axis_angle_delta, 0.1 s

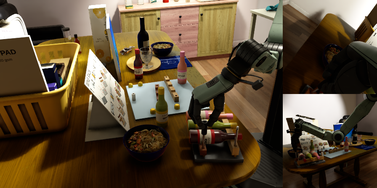R 737 206 163, 2 -1 -100, 89 -45 3, 9, tips 19 43 148, 31 70 150, 8 71 150, -14 51 68. Base. Camera 1233 747 666, -39 -79 -47, -88 47 -6

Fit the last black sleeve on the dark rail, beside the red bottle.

position: 0.0 0.0 -2.8; rotation: 0.36 -0.91 0.22 0.1; gripper: 0.0; thumb: -0.2 0.9 -0.3; index: 0.0 -0.2 -0.1; middle: 0.0 -0.6 -0.2; ring: 0.0 -0.1 0.0
base: 0.0 0.0 0.0
